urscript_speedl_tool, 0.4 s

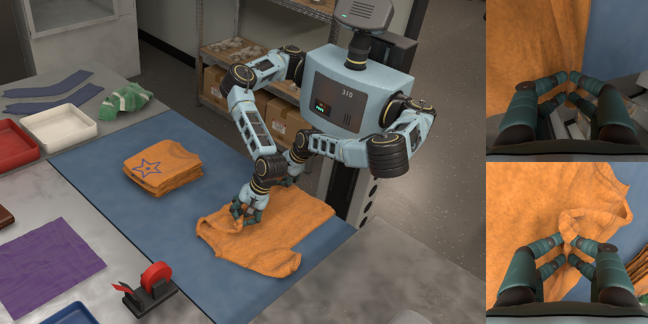R 60 957 999, -30 95 9, -93 -31 21, 0, tips 20 -10 128, 19 6 128, -19 8 128, -19 -8 128. L 187 965 1201, -29 92 28, -65 -40 65, 0, tips 18 9 128, 19 -6 127, -19 -7 127, -19 9 128. Base. Camera 994, 4 60 80, 100 -7 0

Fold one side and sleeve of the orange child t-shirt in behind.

speedl(in_tool([0.000, 0.000, 0.000, 0.00, 0.00, 0.00]), a=5) # right
rq_move(255) # right
set_thumb([0.000, 0.000, 0.000]) # right
set_index([0.000, 0.000, 0.000]) # right
set_middle([0.000, 0.000, 0.000]) # right
set_ring([0.000, 0.000, 0.000]) # right
speedl(in_tool([-0.003, -0.016, -0.006, 0.37, 0.01, 0.00]), a=5) # left
rq_move(255) # left
set_thumb([0.000, 0.005, 0.003]) # left
set_index([0.000, -0.006, 0.006]) # left
set_middle([0.000, -0.005, 0.006]) # left
set_ring([0.000, 0.006, 0.009]) # left
set_base([0.000, 0.000, 0.000])
